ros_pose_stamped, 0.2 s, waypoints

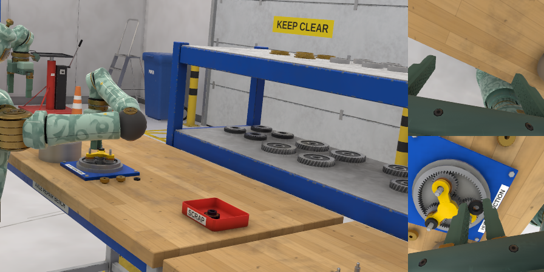R 465 -177 100, -1 0 -100, -94 -35 1, 21. L 510 338 198, 0 1 -100, 0 -100 -1, 110. Base. Camera -782 -1636 537, 76 62 -19, 64 -76 9
right_pose: {position: {x: 0.4653, y: -0.1766, z: 0.1000}, orientation: {x: 0.822, y: -0.570, z: -0.003, w: 0.002}}
right_gripper: {position: 0.0205}
left_pose: {position: {x: 0.5105, y: 0.3376, z: 0.1978}, orientation: {x: -1.000, y: 0.000, z: 0.002, w: 0.003}}
left_gripper: {position: 0.1100}
base: {forward: 0.0000, left: 0.0000, turn_left: 0.000}

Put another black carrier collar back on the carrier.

right_pose: {position: {x: 0.4712, y: -0.1456, z: 0.1050}, orientation: {x: 0.822, y: -0.570, z: -0.003, w: -0.002}}
right_gripper: {position: 0.0002}
left_pose: {position: {x: 0.5104, y: 0.3375, z: 0.1979}, orientation: {x: -1.000, y: 0.000, z: 0.002, w: 0.003}}
